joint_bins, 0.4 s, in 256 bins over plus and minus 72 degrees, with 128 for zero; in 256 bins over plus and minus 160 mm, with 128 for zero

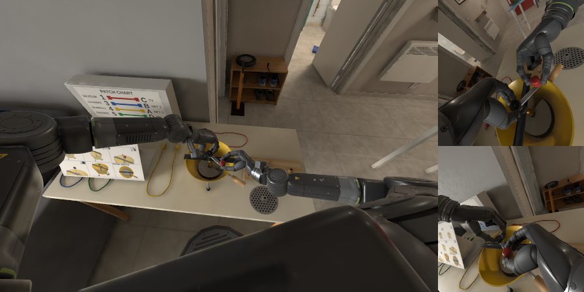R joints 10 59 -60 120 -41 -28 160, 365 -128 900, 30 83 -47, 94 -34 0, 18, tips 15 28 125, 24 60 125, 6 61 125, -10 43 56, -22 42 51. L joints 85 14 -114 87 84 -27 2, 435 -81 901, 0 0 -100, -27 96 0, 20, tips 18 -29 124, 24 -66 125, 6 -62 124, -10 -42 56, -22 -42 51. Torso joints 385. Base. Head -16 54. Camera 61 -21 1468, 56 -16 -81, -27 -96 0

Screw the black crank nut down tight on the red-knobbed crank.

128 128 128 128 128 128 128 8 128 128 128 128 128 128 128 128 128 128 128 128 128 128 128 112 124 154 104 163 90 41 10 128 128 128 128 129 127 128 128 128 128 128 128 128 128 128 128 128 128 128 128 128
